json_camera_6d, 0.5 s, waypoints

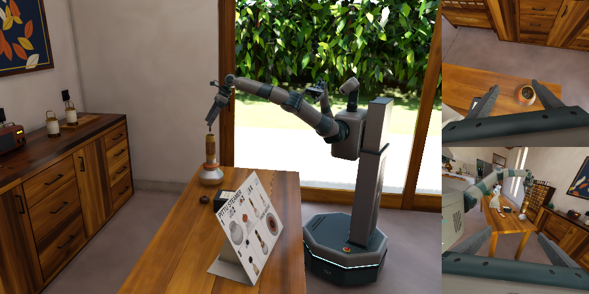R 633 -349 2504, -62 50 -60, -78 -31 55, 128. L -68 -141 1883, -49 84 22, -15 -33 93, 92. Base. Camera 890, -1 -94 -34
{"right": {"position": [0.633, -0.349, 2.504], "rotation": [-0.083, -0.810, -0.581, -0.778, -0.312, 0.546], "gripper": 0.128}, "left": {"position": [-0.068, -0.141, 1.883], "rotation": [-0.859, -0.424, -0.286, -0.147, -0.330, 0.932], "gripper": 0.092}, "base": [0.000, 0.000, 0.000]}

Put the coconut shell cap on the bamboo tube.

{"right": {"position": [0.632, -0.349, 2.504], "rotation": [-0.082, -0.809, -0.582, -0.778, -0.313, 0.545], "gripper": 0.128}, "left": {"position": [-0.083, -0.046, 1.797], "rotation": [-0.836, -0.400, -0.375, -0.256, -0.319, 0.912], "gripper": 0.092}, "base": [0.000, 0.000, 0.000]}
